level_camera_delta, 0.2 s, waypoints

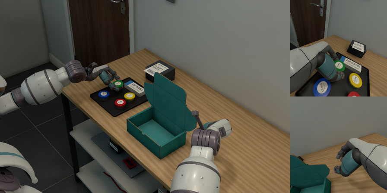R 246 980 1101, -26 64 72, 94 0 33, 29, tips 21 33 153, 30 83 154, 6 83 155. L -142 1098 1570, 71 70 -7, -11 1 -99, 29, tips 21 -23 153, 22 -92 154, 9 -55 80. Base. Camera 1153, 0 60 80, 100 0 0

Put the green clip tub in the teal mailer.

R499500499501502500501t499499500i500500500m500500500 L520460430499529500486t501491499i501508499m500499499 B500500500
